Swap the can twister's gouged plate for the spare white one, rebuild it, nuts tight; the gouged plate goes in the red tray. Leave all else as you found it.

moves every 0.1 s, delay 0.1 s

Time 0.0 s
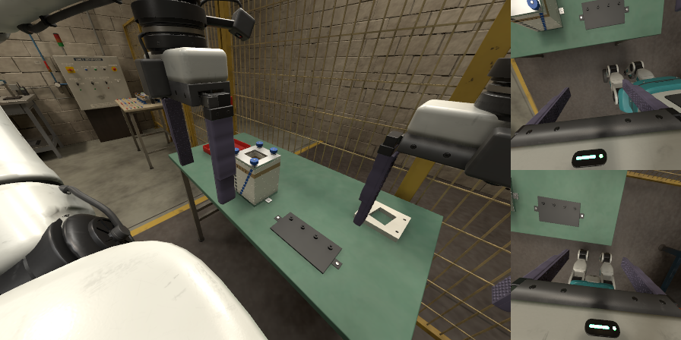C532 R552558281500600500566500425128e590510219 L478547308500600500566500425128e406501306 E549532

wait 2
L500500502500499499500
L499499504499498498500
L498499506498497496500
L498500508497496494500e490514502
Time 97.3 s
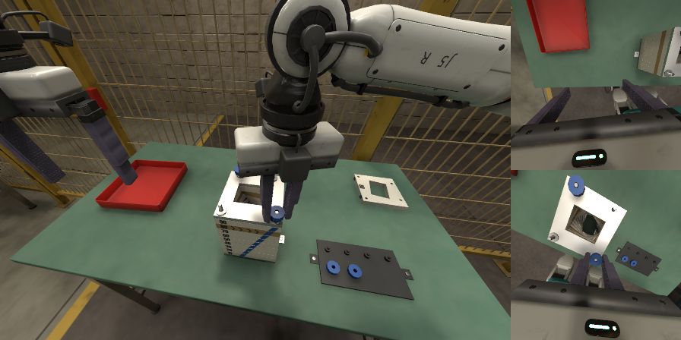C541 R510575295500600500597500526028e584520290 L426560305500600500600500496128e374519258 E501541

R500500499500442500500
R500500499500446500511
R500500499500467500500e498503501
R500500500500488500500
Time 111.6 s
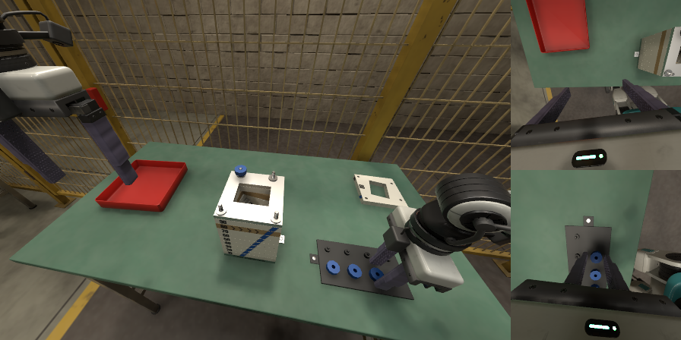C540 R572616284500600500472500404040e634541242 L426560305500600500600500496128e374519258 E501541

R472458515499536500500
R461460521499541500500
R456462524500543500500
R455462523500544500500
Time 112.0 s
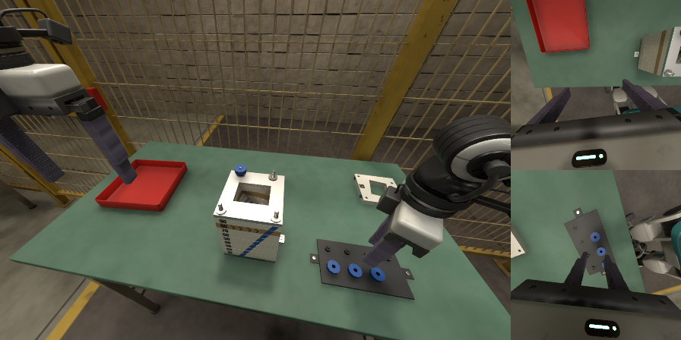C540 R560598290500600500429500429040e627531256 L426559305500600500600500496128e374518258 E501541

R455461523500544500500e463467536
R456462523500543500500e460466530
R456463523500543501500e458468524
R455464524501544501500
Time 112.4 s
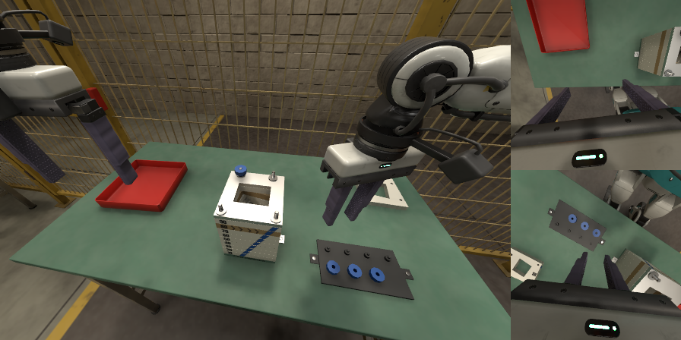C540 R543583299501600500402501479040e610517273 L426560305500600500600500496128e374518258 E501541

R451471526501545500500
R447481527501544500500
R445490529501544500500
R445494530501544501500
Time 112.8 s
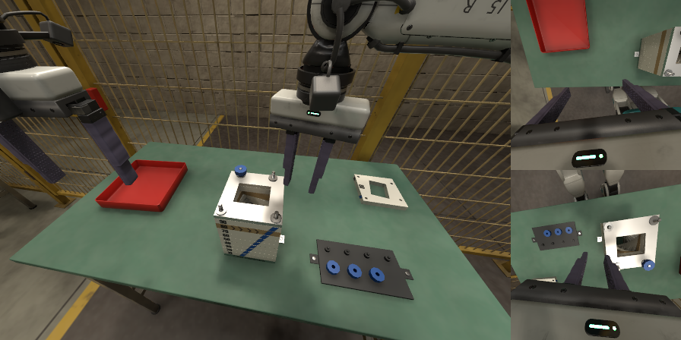C540 R520569311501600499414501551040e588506282 L426560305500600500600500496128e374519258 E501541

R447496529501542501500
R450499527501540500500
R463508520501534500500
R479517512501526501500
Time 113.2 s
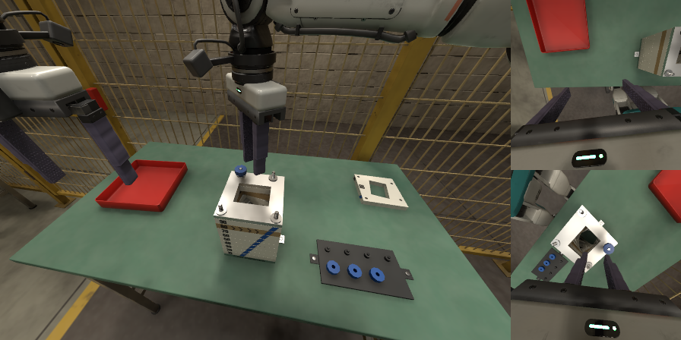C540 R499566322501600499455501589040e561503287 L426560305500600500600500496128e374519258 E501541

R492522506501515501500
R498521502501505501475
R500513501
R501504501
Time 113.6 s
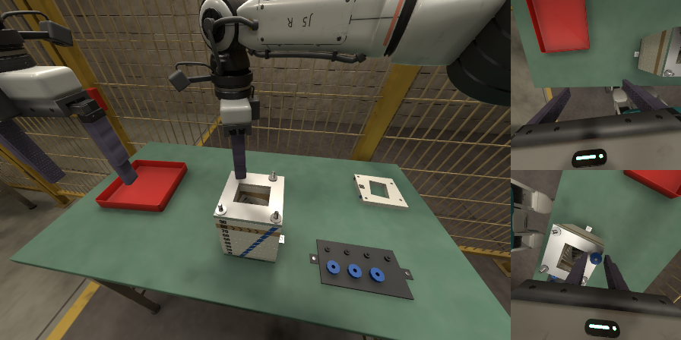C540 R490575327500600499486501599040e555507289 L426560305500600500600500496128e374519258 E501541

hold
hold
hold
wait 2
R501500500500477500500
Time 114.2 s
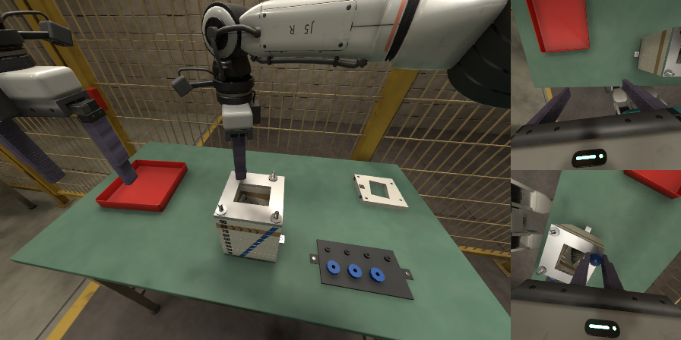C540 R491576327500600500486500599027e556507289 L426560305500600500600500496128e374519258 E501541

R501500500500453500500
R500500500500444500500
R500500501500444500500
R500500501500444500500
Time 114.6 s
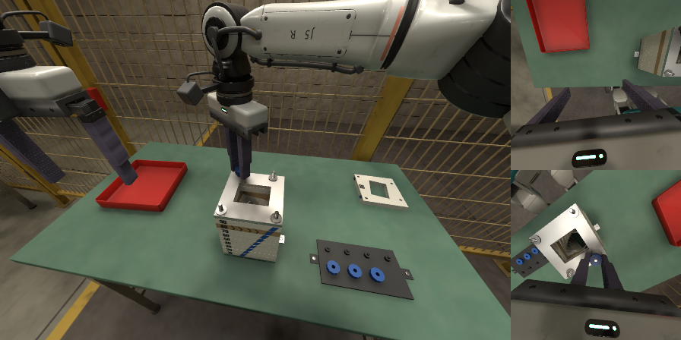C540 R491576327500600500428500570027e557510291 L426560305500600500600500496128e374519258 E501541

R500500501500444500500e501505502
R500500501500444500500
R499500501500444500500
R499500501500444500500
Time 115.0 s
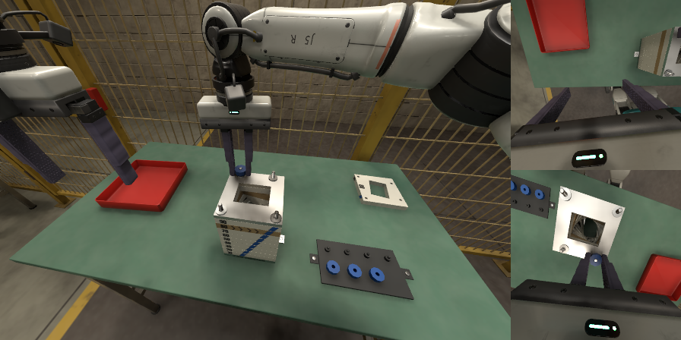C540 R491576327500600500400500503027e557513292 L426560305500600500600500496128e374519258 E501541

R499500501500444500500
R499500501500445500500
R499500501500445500500
R498500501500444500500
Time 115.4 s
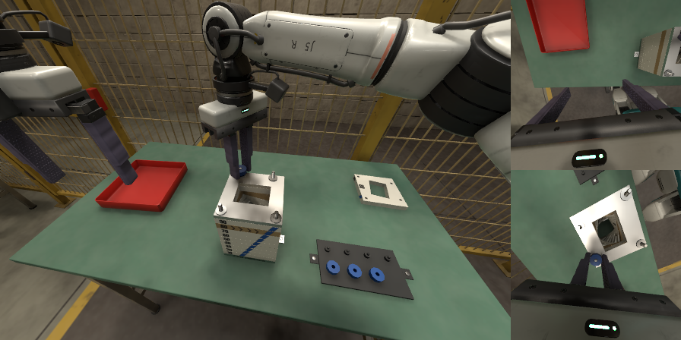C540 R491575327500600500439500421027e558516293 L426560305500600500600500496128e374519258 E501541

R498500501500444500500
R498500500500444500500
R498500500500444500500
R498500500500444500500
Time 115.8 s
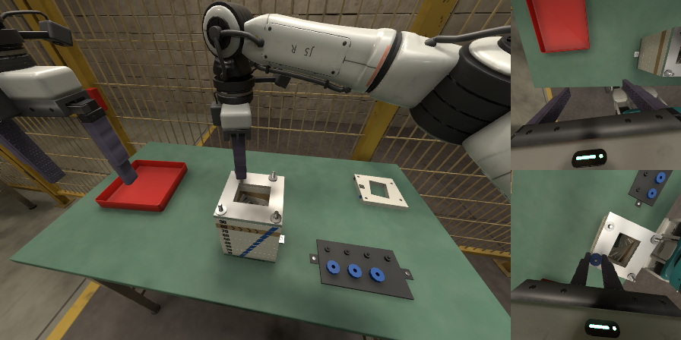C540 R491575327500600500518500402027e558520294 L426560305500600500600500496128e374519258 E501541

R498500500500444500500
R498500500500444500500
R498500499500444500500
R498500499500444500500
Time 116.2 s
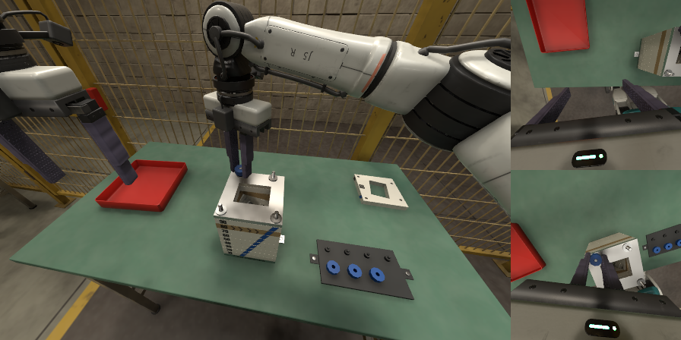C540 R491575327500600500585500448027e558522295 L426560305500600500600500496128e374519258 E501541

R499500499500444500500
R499500499500444500500
R499500499499444500500
R499500499499444500500
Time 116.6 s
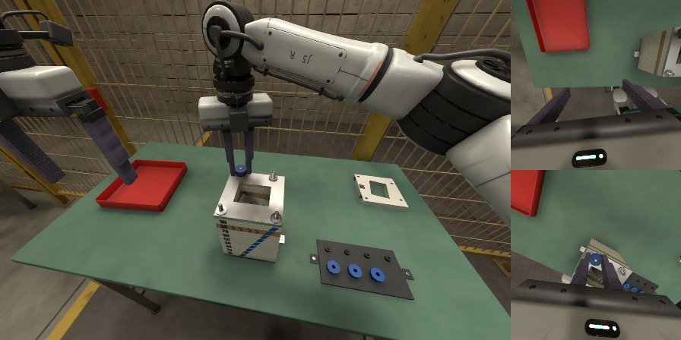C540 R491575327500600500598500519027e558524296 L426560305500600500600500496128e374519258 E501541

R499500499500448500513
R500500499500467500500
hold
hold
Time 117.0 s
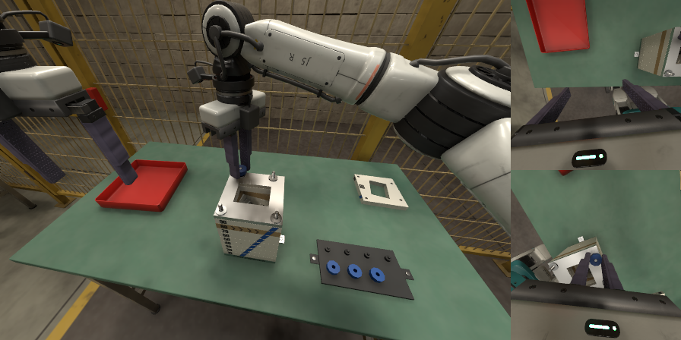C541 R491575327500600500562500579027e557526296 L426560305500600500600500496128e374519258 E501541

hold
R500500500500500500500
R500500500500504500500
R500500500500524500500
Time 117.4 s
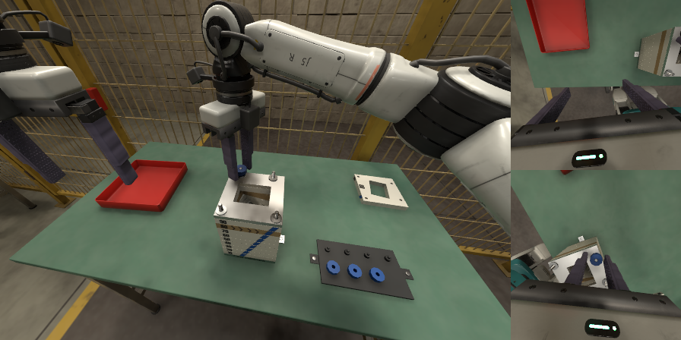C540 R491575327500600500562500578040e557526296 L426560305500600500600500496128e374519258 E501541

R500500501500546500500e501492498
R500500501500556500500
R500499500500557500500
R500500500500558500500
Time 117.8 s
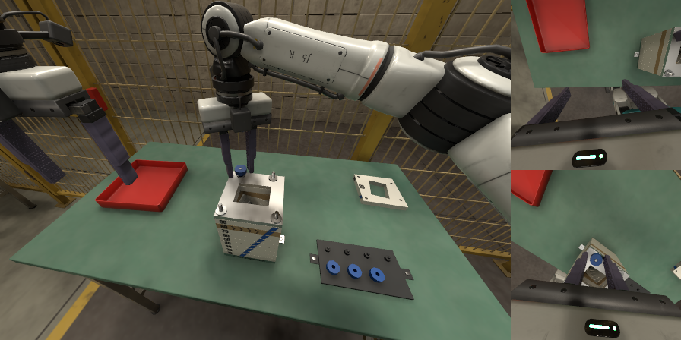C540 R491575327500600500597500522040e557524296 L426560305500600500600500496128e374519258 E501541

R500500500500558500500
R500500500500558500500
R500500500500557500500
R500500500500557500500
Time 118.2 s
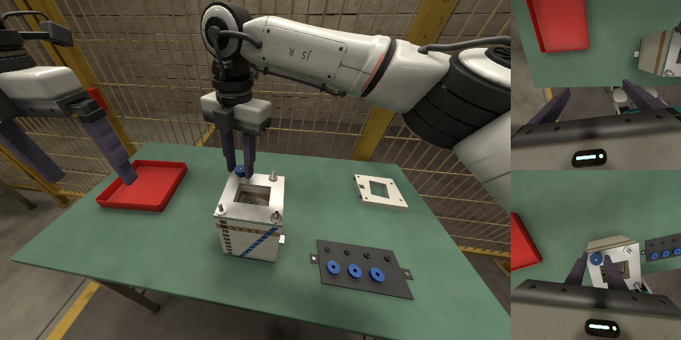C540 R491575327500600500586500449040e557522295 L426560305500600500600500496128e374519258 E501541

R500500500500558500500
R500500500500558500500
R500500500500557500500
R500500500500557500500
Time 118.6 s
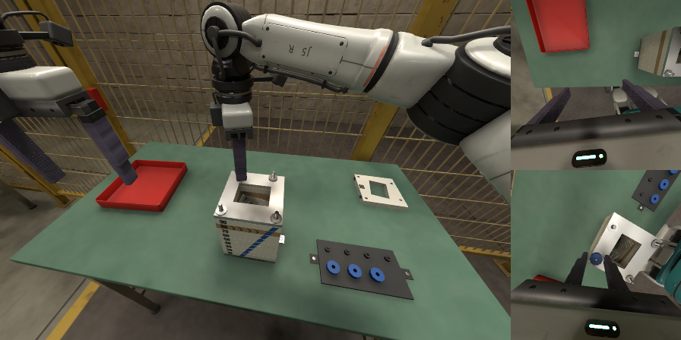C540 R491575327501600500516500401040e557520295 L426560305500600500600500496128e374519258 E501541

R500500500501558500500
R500500500501558500500
R500500500500558500500
R500500500500558500500e500490496
